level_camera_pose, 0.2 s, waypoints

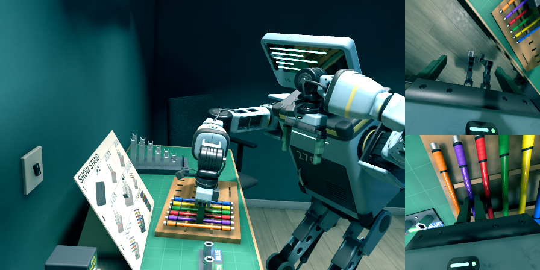R 27 563 1031, -10 100 1, 6 0 100, 10. L 302 311 993, 0 100 0, -53 0 85, 110. Base. Camera 601, 2 27 96, 100 -6 0
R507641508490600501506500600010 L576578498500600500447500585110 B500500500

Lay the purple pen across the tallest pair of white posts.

R507641508491600501506500600000
